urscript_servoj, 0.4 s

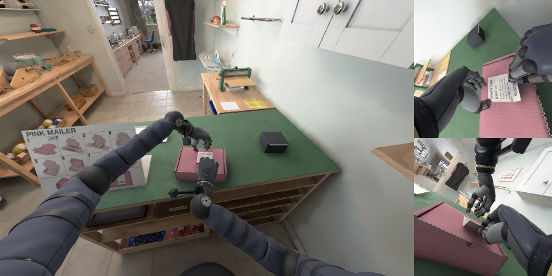R joints 14 8 -56 110 -57 -76 68, 521 -17 95, 69 -10 -72, 70 -16 69, 0, tips 16 46 122, 16 54 124, 7 45 63, -10 43 56, -22 42 51. L joints 63 18 -60 77 71 -67 -25, 606 -2 111, 7 3 -100, -32 95 0, 33, tips 15 -23 124, 21 -71 125, 4 -71 125, -12 -72 121, -27 -74 109. Torso joints 737. Base. Head -3 42. Camera 133 -4 605, 74 -4 -67, -5 -100 0
servoj([0.2436, 0.1349, -0.9719, 1.9192, -0.9996, -1.3182, 1.1865]) # right
rq_move(255) # right
set_thumb([0.016, 0.046, 0.122]) # right
set_index([0.016, 0.054, 0.124]) # right
set_middle([0.007, 0.045, 0.063]) # right
set_ring([-0.010, 0.043, 0.056]) # right
set_little([-0.022, 0.042, 0.051]) # right
servoj([1.0939, 0.3192, -1.0431, 1.3441, 1.2341, -1.1735, -0.4410]) # left
rq_move(166) # left
set_thumb([0.015, -0.023, 0.124]) # left
set_index([0.021, -0.071, 0.125]) # left
set_middle([0.004, -0.071, 0.125]) # left
set_ring([-0.012, -0.072, 0.121]) # left
set_little([-0.027, -0.074, 0.109]) # left
set_torso([0.737])
set_base([0.000, 0.000, 0.0000])
set_head([-0.0529, 0.7314])

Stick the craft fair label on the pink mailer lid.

servoj([0.2476, 0.1349, -0.9678, 1.9136, -0.9966, -1.3138, 1.1881]) # right
set_thumb([0.020, 0.070, 0.109]) # right
set_index([0.025, 0.021, 0.101]) # right
set_ring([-0.010, 0.042, 0.056]) # right
set_little([-0.021, 0.042, 0.051]) # right
servoj([1.0827, 0.2720, -1.0584, 1.3018, 1.2418, -1.1590, -0.5003]) # left
set_thumb([0.015, -0.022, 0.124]) # left
set_base([0.000, 0.000, -0.0004])
